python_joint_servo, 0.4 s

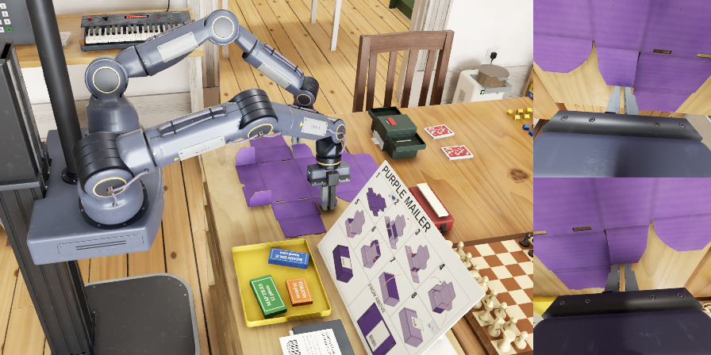R joints -10 81 8 46 -46 69 -55, 630 -87 789, 0 -27 -96, 100 2 0, 9. L joints 2 70 1 58 -44 59 -64, 624 242 790, 0 26 -96, -100 -2 0, 7. Torso joints 536. Base. Camera 189 -1142 1764, 19 76 -62, 98 -21 3
right.servo_j([-0.183, 1.418, 0.134, 0.809, -0.806, 1.208, -0.964])
right.gripper.move(0.009)
left.servo_j([0.030, 1.228, 0.026, 1.018, -0.770, 1.035, -1.115])
left.gripper.move(0.007)
torso.move(0.536)
base.move(0.000, 0.000, 0.000)

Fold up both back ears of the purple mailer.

right.servo_j([-0.212, 1.422, 0.112, 0.797, -0.821, 1.244, -0.955])
left.servo_j([-0.005, 1.230, -0.001, 1.015, -0.789, 1.063, -1.087])
left.gripper.move(0.009)
